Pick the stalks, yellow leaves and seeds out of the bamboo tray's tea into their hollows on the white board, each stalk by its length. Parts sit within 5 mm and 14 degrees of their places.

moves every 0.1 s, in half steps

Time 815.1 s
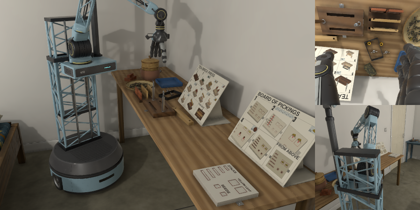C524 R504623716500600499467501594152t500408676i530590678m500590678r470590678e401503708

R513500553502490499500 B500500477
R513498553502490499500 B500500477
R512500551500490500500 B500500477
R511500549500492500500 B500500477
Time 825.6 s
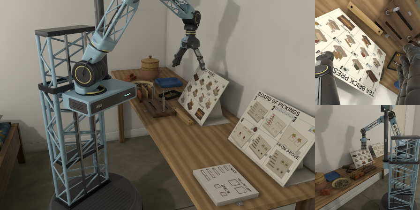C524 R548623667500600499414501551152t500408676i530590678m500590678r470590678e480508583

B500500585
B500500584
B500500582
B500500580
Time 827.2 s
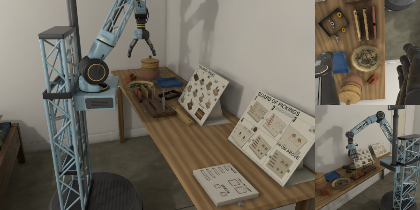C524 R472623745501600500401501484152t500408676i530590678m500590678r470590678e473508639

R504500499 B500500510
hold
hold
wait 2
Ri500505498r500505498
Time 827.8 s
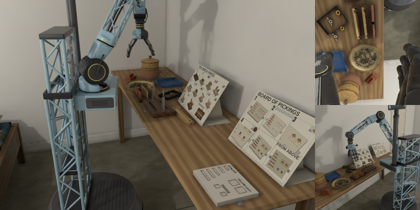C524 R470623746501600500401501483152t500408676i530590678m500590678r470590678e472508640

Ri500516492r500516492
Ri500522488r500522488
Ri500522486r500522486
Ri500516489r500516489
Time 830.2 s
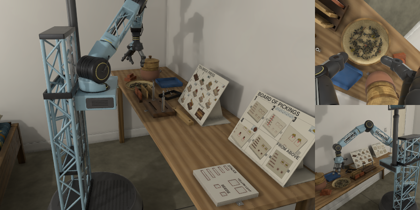C524 R459651788500600499420500560072t500443676i530624657m500539669r470625657e468533684

Rt500509498m500491491
Rt500510493m500491496
Rt500511488m500491499
Rt500511485m500490500
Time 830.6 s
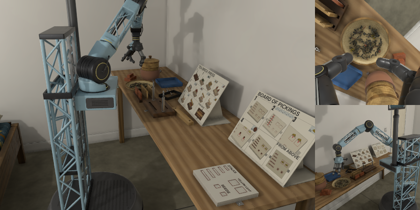C524 R459651788500600499420500560048t500456670i530624657m500527660r470625657e468533684

Rt500510488m500489500
Rt500509493m500490500
Rt500507498m500495500
Rt500506500m500496500
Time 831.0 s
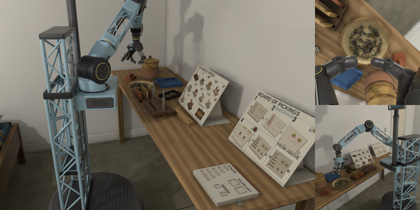C524 R459651788500600500420500560025t500468657i530624657m500516660r470625657e468533684

Rt500505501
Rt500507501
Rt500509500
Rt500506500
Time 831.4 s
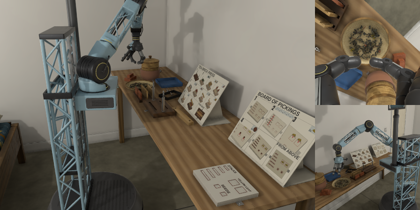C524 R459651788500600500420500560015t500475658i530624657m500514660r470625657e468533684

Rt500506500
Rt500505500
R502502501500498500500t500502499
R507516510501492502500t500502498i500498502m500495498r500498502
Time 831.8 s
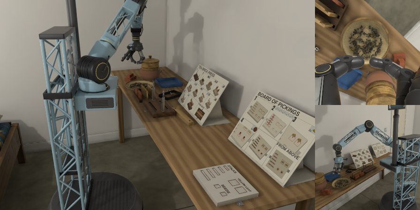C524 R459651788500600500420500560010t500481658i530624657m500514660r470625657e469533684

R514532519504482505500t500502500i500500499m500500499r500500499
R521550530505466509500t500502499i500499500m500498499r500499500
R525558537507452510500t500502500i500501499m500502501r500501499
R531570545508446514500i500503497r500503497
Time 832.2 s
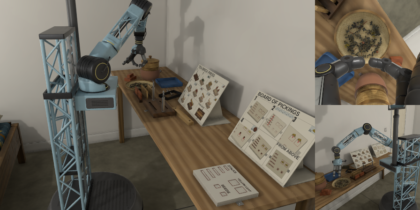C524 R463660793494600501409494540006t500483657i530620661m500512659r470620661e476543688

R535578551506450515500i500503497r500503497
R532580549503468510500i500505496r500505496
R527574546i500503497m500501500r500503497
R521562540
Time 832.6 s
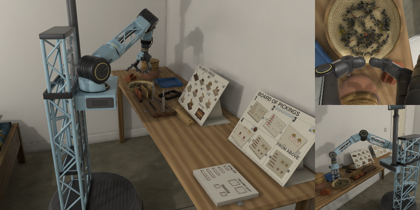C524 R469676804487599500402487516007t500484658i530621660m500514660r470621660e483563696

R521552531i500505496r500505496
R520542526i500503497r500503497
R514530519
R505516511i500505496r500505496
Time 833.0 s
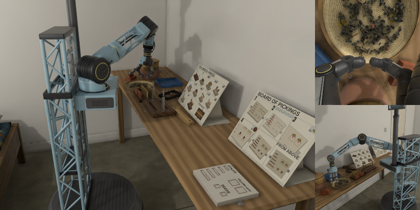C524 R473685809487599501402487517007t500484658i530620661m500514660r470620661e483573702

Ri500505496r500505496
R498498501502500499500
R499498498
hold
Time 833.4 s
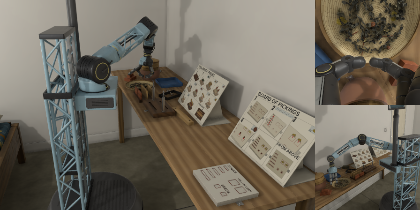C524 R473686810487599501402487517007t500484658i530624658m500514660r470624658e483574702

R501504496
R503520487500498500500e514506492
R504538478500496500500
R502550479
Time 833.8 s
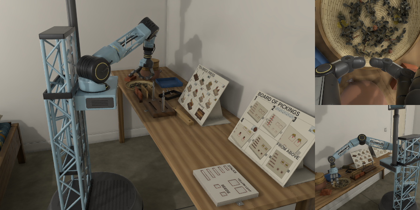C524 R474690808487599501402487515007t500484658i530624657m500514660r470624657e485575701

R502546485
R500534494
R501522498
R500516500
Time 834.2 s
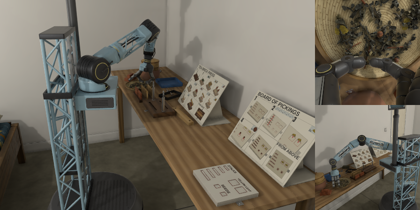C524 R474698806487599501402487515007t500484658i530624657m500514660r470624657e486578701

R500512500
R502508499
R500506500
R500504500
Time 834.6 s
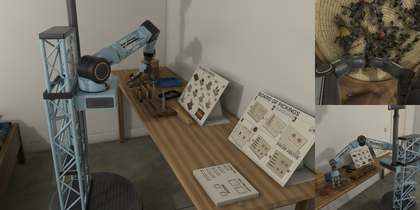C524 R474700806487599501402487515007t500484657i530624657m500514660r470624657e486579702

hold
Rt500499501
hold
hold
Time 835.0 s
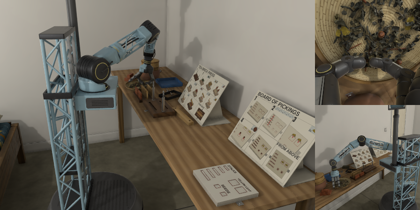C524 R474700806487599501402487515006t500484657i530624657m500514660r470624657e486579702

Rt500499502
hold
hold
hold
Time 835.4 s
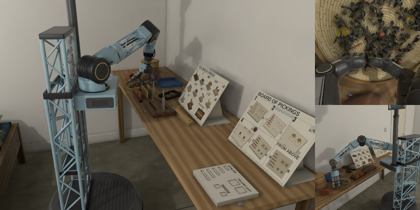C524 R474700806488599501402487515006t500484658i530624657m500514660r470624657e486579702

hold
hold
Rt500498502
hold
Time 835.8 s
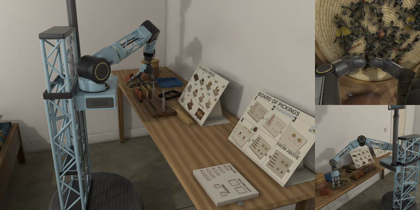C524 R474700806488599501402487515006t500484658i530624657m500514660r470624657e486579702

Rt500501501m500498500
Rt500504500m500495500
Rt500504500
Rt500504500m500495500
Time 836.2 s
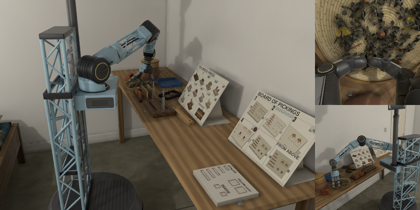C524 R474700806488599501402487515000t500487657i530624657m500510660r470624657e486579702

Rt500504500m500495500
Rm500495500
Rt500504501m500494500
Rt500500499m500497498
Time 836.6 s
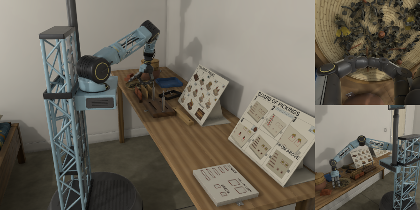C524 R474700806487599501402487515000t500490658i530624657m500507661r470624657e486579702

Rt500503498i500497503m500494496r500497503
Ri500493506m500494496r500493506
R499500498t500504498i500493506r500493506
R499494498i500492506r500492506
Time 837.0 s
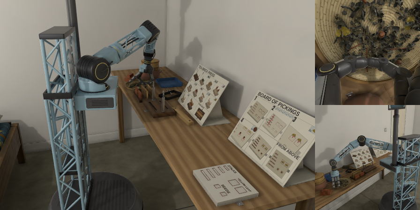C524 R474700806487599501402487515000t500489658i530619662m500506660r470619662e486579702

R500486500i500492506r500492506
R500480500i500493505r500492505
R502478499i500493505r500492505
R501472498r500494504
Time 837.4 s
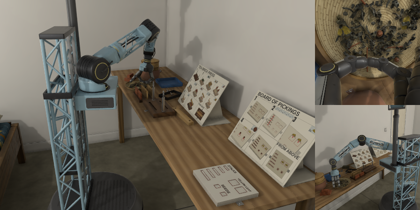C524 R474696806487599501402487515000t500490658i530610669m500506660r470609669e486577701

R501468496r500493504
R503464489
R507468479
R511478474r500497501
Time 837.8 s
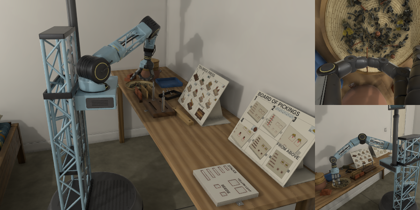C524 R475690804487599501402487515000t500490658i530607671m500506660r470602673e487572698

R510490475
R506498484
hold
hold
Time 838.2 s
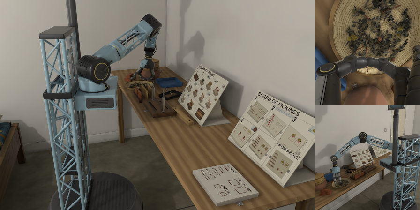C524 R476689800487599501402487515000t500490658i530607671m500506660r470600673e489569696

hold
hold
hold
hold
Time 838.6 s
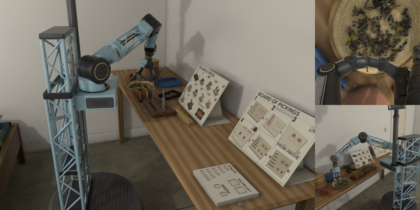C524 R476689800487599501402487515000t500490658i530607671m500506660r470600673e488569696

hold
hold
hold
hold
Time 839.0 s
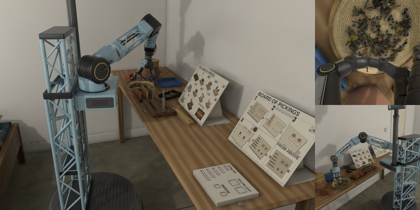C524 R476689800487599501402487515000t500490658i530607671m500506660r470600673e488569696

hold
hold
R500490508500512500500t500503499m500495498
R500484516500526500500t500501499m500498499
